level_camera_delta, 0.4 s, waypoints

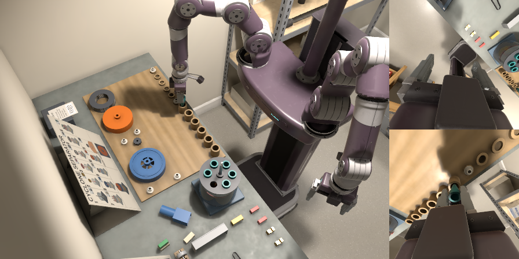R -48 1201 1003, -1 100 0, -2 0 100, 31. L 415 992 415, 0 100 -1, -90 0 44, 94. Base. Camera 1313, 1 82 57, 100 -1 0

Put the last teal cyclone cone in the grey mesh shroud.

R511456440500478500469 L501500500500500500500
